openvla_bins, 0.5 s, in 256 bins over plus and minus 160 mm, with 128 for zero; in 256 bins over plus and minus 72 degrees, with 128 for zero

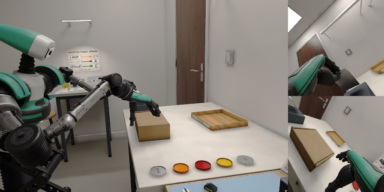R -2 93 882, 19 94 30, 83 -32 47, 96, tips 15 -11 123, 21 104 125, 4 105 125, -13 104 122, -28 103 103. L -63 -41 1345, 91 34 22, -37 92 13, 0, tips 15 -40 124, 24 -50 126, 6 -52 125, -10 -40 60, -21 -40 54. Base. Camera 407, -4 -98 -21

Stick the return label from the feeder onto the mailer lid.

128 128 128 128 128 128 255 128 128 128 128 128 128 128 128 128 128 128 128 128 128 128 147 126 46 128 130 129 0 128 128 128 128 128 128 128 128 128 128 127 126 128 127 126 128 128 128
